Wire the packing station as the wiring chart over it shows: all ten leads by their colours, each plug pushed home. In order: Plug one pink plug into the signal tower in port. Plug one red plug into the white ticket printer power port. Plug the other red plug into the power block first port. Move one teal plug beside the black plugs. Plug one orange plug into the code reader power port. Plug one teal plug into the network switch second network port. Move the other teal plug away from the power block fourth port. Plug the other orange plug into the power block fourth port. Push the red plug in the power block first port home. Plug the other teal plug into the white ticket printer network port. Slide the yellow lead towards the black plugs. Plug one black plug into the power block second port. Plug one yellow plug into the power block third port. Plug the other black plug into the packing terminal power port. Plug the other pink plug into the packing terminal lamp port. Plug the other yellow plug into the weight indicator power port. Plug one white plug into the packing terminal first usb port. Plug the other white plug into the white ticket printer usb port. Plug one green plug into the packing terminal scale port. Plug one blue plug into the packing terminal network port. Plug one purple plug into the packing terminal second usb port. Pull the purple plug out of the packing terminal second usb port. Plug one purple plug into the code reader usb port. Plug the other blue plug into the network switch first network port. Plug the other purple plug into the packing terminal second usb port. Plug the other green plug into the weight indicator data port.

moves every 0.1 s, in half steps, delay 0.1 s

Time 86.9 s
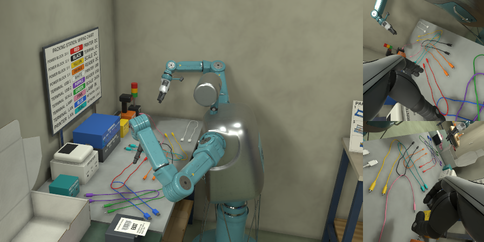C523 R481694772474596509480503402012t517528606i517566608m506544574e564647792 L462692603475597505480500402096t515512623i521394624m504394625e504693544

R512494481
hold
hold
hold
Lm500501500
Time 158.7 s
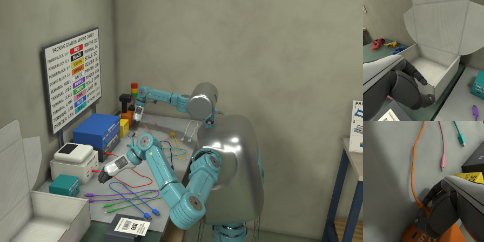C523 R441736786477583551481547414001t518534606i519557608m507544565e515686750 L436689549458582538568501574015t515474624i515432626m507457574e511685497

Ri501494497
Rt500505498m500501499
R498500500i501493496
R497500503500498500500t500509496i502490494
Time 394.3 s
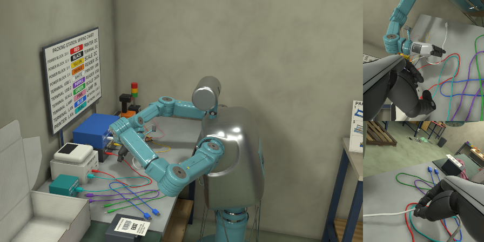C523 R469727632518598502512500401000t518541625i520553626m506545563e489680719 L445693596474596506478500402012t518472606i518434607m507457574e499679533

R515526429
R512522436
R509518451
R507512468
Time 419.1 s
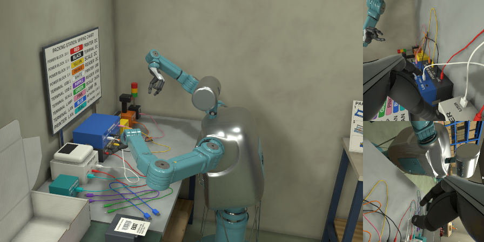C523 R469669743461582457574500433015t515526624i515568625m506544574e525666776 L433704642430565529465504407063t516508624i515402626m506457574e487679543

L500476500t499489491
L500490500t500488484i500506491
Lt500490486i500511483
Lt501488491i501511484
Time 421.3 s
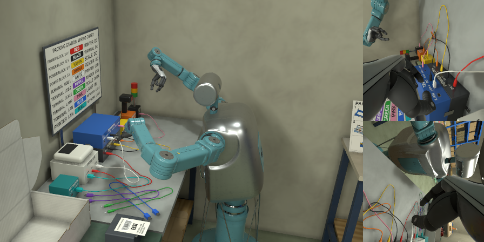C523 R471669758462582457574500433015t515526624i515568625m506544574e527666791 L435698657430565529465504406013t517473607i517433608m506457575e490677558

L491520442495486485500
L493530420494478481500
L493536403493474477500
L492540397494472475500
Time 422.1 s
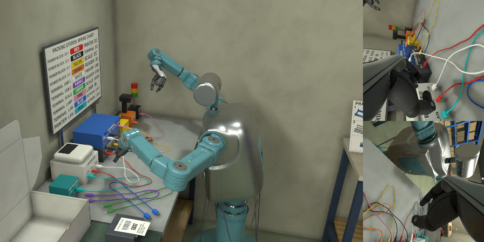C523 R471669758462582457574500433015t515526624i515568625m506544574e527666791 L433711623446584505496503400013t517473607i517433608m506457575e504683547

L491540395500472473500
L493540395501472475500
L493542395503470475500
L492542397503470475500
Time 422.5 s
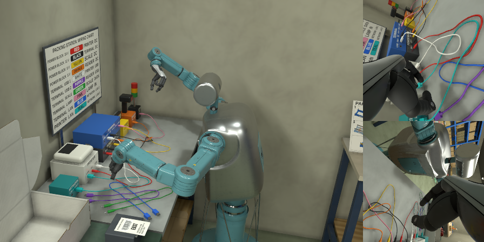C523 R471669758462582457574500433015t515526624i515568625m506544574e527666791 L432720600463593495517502402013t517473607i517433608m506457575e511686543

L492550410505474476500
L494554426504478481500
L496548452503484487500
L498538474500490492500
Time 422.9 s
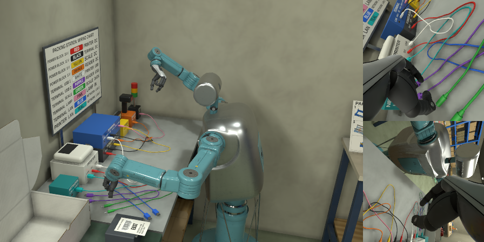C523 R471669758462582457574500433015t515526624i515568625m506544574e527666791 L431731581480598493536501407013t517473607i517433608m506457575e514687542

L500522490
L500506498500498500500
hold
hold
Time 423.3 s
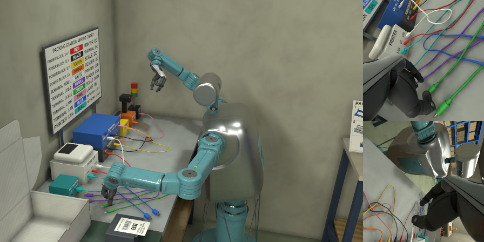C523 R471669758462582457574500433015t515526624i515568625m506544574e527666791 L431736577484598493541500409013t517473607i517433608m506457575e514688542

L499518506
L501532512
L500530510
L499520504
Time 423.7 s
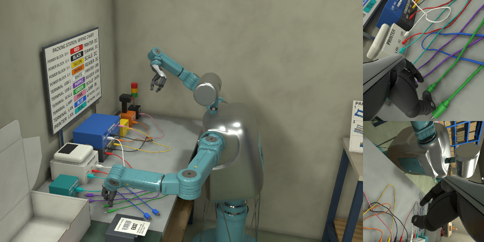C523 R471669758462582457574500433015t515526624i515568625m506544574e527666791 L431739579484598493541500409013t517473607i517433608m506457575e514688542

L497512507
L494508511
L496508509
hold
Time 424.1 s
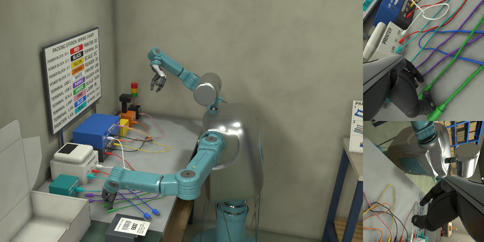C523 R471669758462582457574500433015t515526624i515568625m506544574e527666791 L430743580484598493541500409013t517473606i517433608m506457575e513689543

L500502500
hold
hold
Lt500497500i500502500
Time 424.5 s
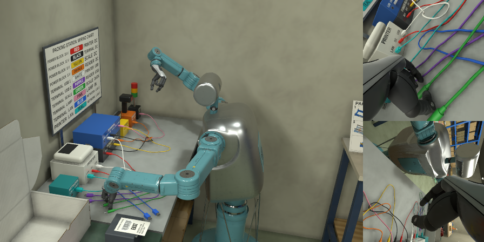C523 R471669758462582457574500433015t515526624i515568625m506544574e527666791 L430743581484598493541500409013t517473606i517433607m506457575e513689543

Lt500495500i500505500
hold
Li501505500
Li501505500
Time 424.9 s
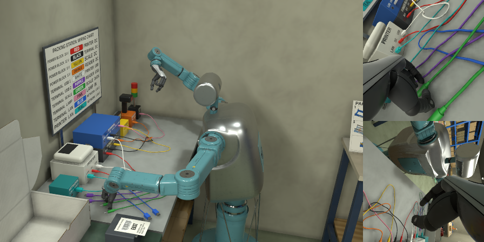C523 R471669758462582457574500433015t515526624i515568625m506544574e527666791 L430743581484598493541500409006t517468607i518437608m506457575e513689543

Lt501499500i501505500
Lt500498500i500505500
L500502500t500497500i500505500
Lt500498500i500505500
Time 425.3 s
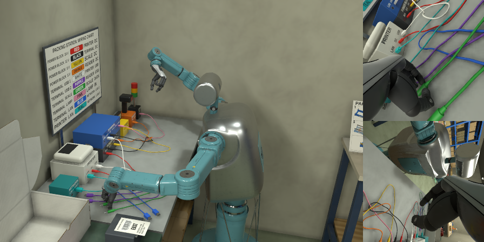C523 R471669758462582457574500433015t515526624i515568625m506544574e527666791 L430743581484598493541500409002t517467607i518442608m506457575e513689543

Lt500499499i500502499m500500499
Lt501495497i501505497m500500497
Lt501492496i502508496
L500500500m500500497
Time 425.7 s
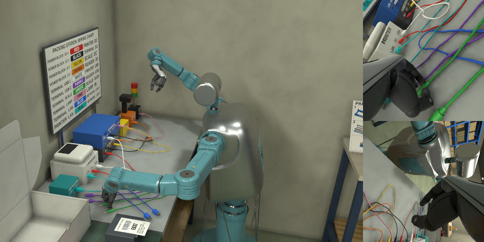C523 R471669758462582457574500433015t515526624i515568625m506544574e527666791 L430743581484598493541500409000t518466606i519444608m506457572e513689543

L500494500m500500497
L500486500m500500497
L500472500t501492497m500500497
L500460500m500500497
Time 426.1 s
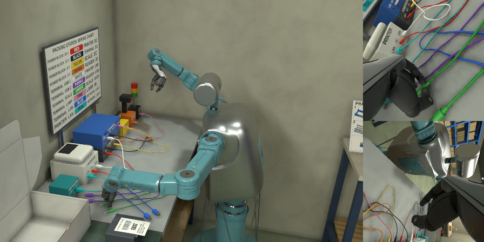C523 R471669758462582457574500433015t515526624i515568625m506544574e527666791 L430740581484598493541500409000t518465606i520444608m506457569e513689543

L500470500
Lm500500497
hold
hold
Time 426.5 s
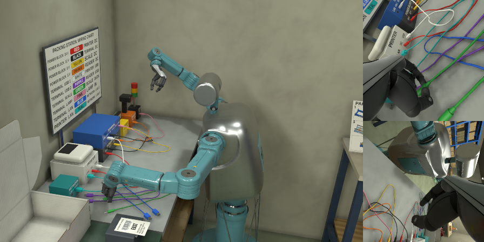C523 R471669758462582457574500433015t515526624i515568625m506544574e527666791 L430736581484598493541500409000t518465606i520444609m507457565e513688543

L500486510500502500500m500499498
L500470520498504498500
L500448537498508498500
L499432549498512498500
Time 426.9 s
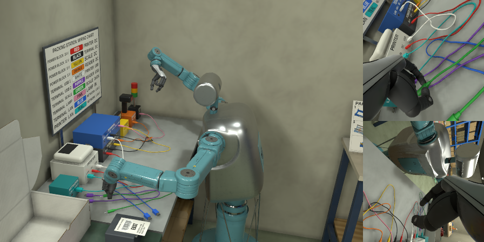C523 R471669758462582457574500433015t515526624i515568625m506544574e527666791 L430732584484598492539499408000t518465606i520444609m507456563e512688543

L498420558496512499500
L500416564495512497500
L501424569495514497500
L501438578498514498500e455472528
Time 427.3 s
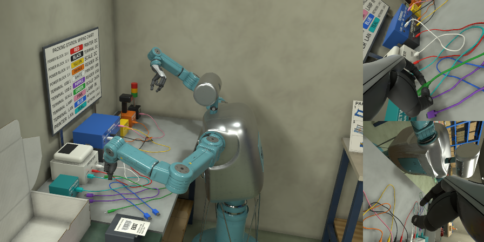C523 R471669758462582457574500433015t515526624i515568625m506544574e527666791 L430713598485598491529495404000t518465606i520444609m507456563e502684548

Re504492499 L499460588498514498500
L499480598496514499500
L501494606496514499500
L502498610498514498500
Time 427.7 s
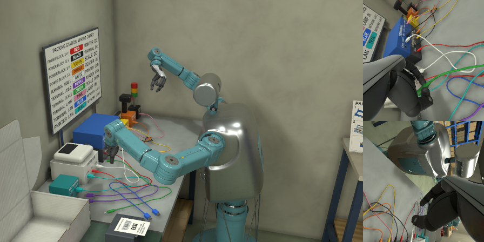C523 R471669758462582457574500433015t515526624i515568625m506544574e527665791 L430708615485598490520493402000t518465606i520444609m507456563e494680554

L502500610498514498500e447480557
L499502609496514499500e448480563
L499500609496514501500e449482568
L501502608498512500500e451484574
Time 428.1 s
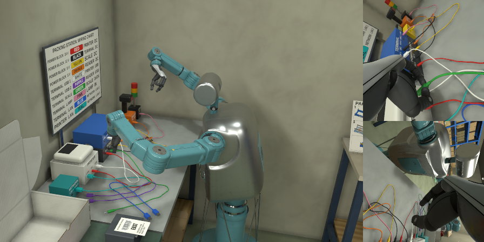C523 R471669758462582457574500433015t515526624i515568625m506544574e528664791 L430708642485598488508489401000t518465606i520444609m507456563e480675570

L501500608498512500500
L501500608496514499500
L500500611496514499500
L500500611496514501500e470486597
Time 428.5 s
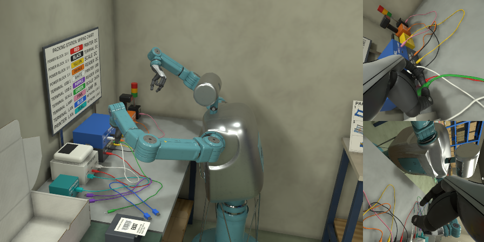C523 R471669758462582457574500433015t515526624i515568625m506544574e528665791 L430708662484598487500486401000t518465606i520444609m507456563e472673583

L502500610497514503500e477484601
L501500608496514501500e484488606
L501502606498514500500
L500508604498512500500
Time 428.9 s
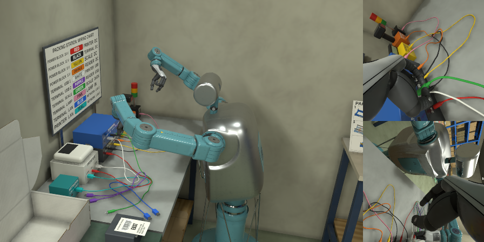C523 R471669758462582457574500433015t515526624i515568625m506544574e528664791 L430708685483597485490483402000t518465606i520444609m507456563e467671605

L495518591497512503500
L491530572497510503500
L489534545
L489528523500502502500
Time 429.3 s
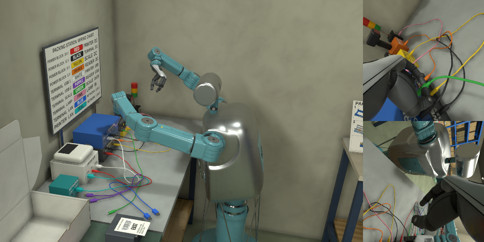C523 R471669758462582457574500433015t515526624i515568625m506544574e528664791 L429713703482597484482481404000t518465606i520444609m507456563e468673627

L492516508
hold
hold
hold
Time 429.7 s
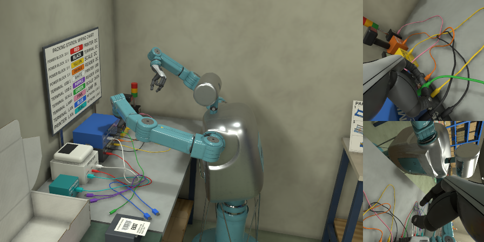C523 R471669758462582457574500433015t515526624i515568625m506544574e528664791 L428716705481597484482481404000t518465606i520444609m507456563e468675631

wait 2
L496502499
L490504500
L490504500
L492502502
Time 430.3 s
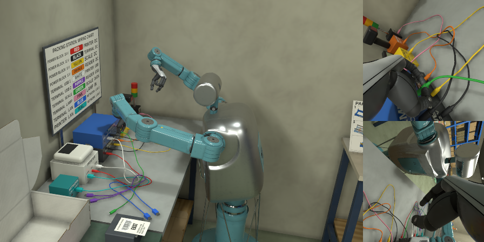C523 R471669758462582457574500433015t515526624i515568625m506544574e528665791 L426716704481597485482481404000t518465606i520444609m507456563e468675632

L494500501
L494500501
L494500501500498502500
L495500503500496502500
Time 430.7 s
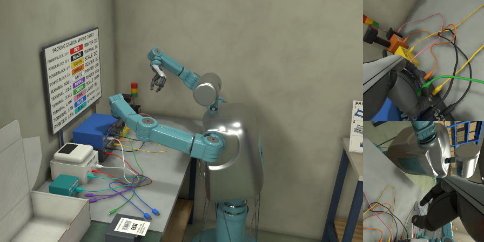C523 R471669758462582457574500433015t515526624i515568625m506544574e528665791 L425716705481597485482481404000t518465606i520444609m507456563e468676633

L495498503
hold
L498500500
hold
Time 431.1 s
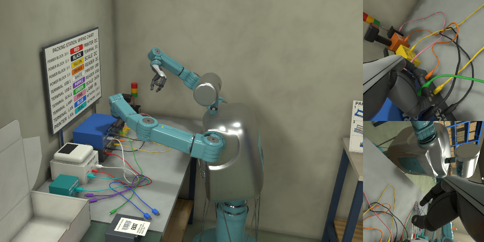C523 R471669758462582457574500433015t515526624i515568625m506544574e528665791 L425716705480597484484481403000t518465606i520444609m507456563e469675634

L498500498500500502500t501490495i501510494
L494500499501502504500t501484490i502516489m500500501
L490500500502506508500t503478486i504520485
L488500501502506510500i504521484m500499500
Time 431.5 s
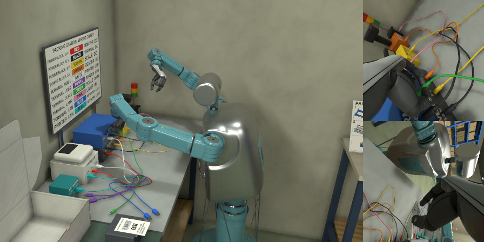C523 R471669758462582457574500433015t515526624i515568625m506544574e528665791 L424716705479597485483481403000t518465606i520444608m507456563e468676633

L487500499502506510500
L485498499502506510500
L484496500502506510500m500500499
L482496500502506508500
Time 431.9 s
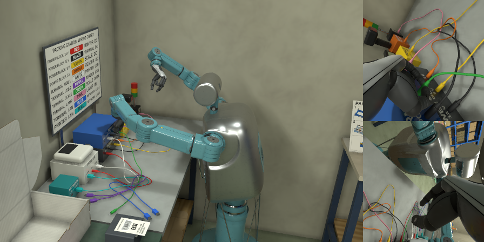C523 R472669758462582457574500433015t515526624i515568625m506544574e528665791 L423716705472595487479481404000t519464606i519444609m506455563e468676632

L479498498501504506500
L477498499501504504500
L479498498
L481496498
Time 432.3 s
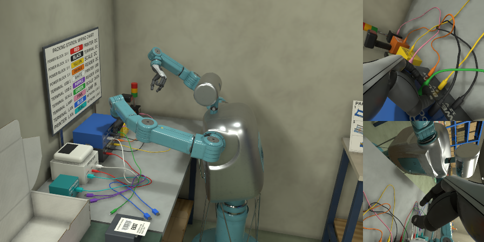C523 R472669758461582457574500433015t515526624i515568625m506544574e528665791 L421716706468594489475480405000t521464606i519444609m507455563e468676633

hold
L483496498502498502500
hold
hold
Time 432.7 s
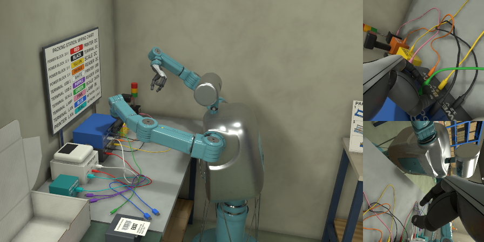C523 R472669758461582457574500433015t515526624i515568625m506544574e528665791 L421716706468594489474481405000t522464606i519444609m507455563e468677633

L488498501500498502500t499484491i503517489
L492498502t499494497i501506497
L496498501t500501500i500499500e501490496
L500498500t500501500
